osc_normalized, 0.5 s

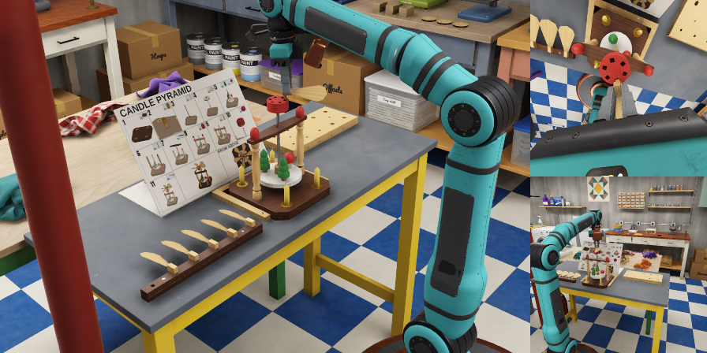R 559 -16 314, -6 -4 -100, 51 -86 0, 11. Base. Camera -463 1129 904, 61 -63 -48, -73 -68 -3

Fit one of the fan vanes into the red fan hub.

[-0.002, 0.001, -0.029, 0.000, 0.000, 0.000, 1.00, 0.000, 0.000, 0.000]
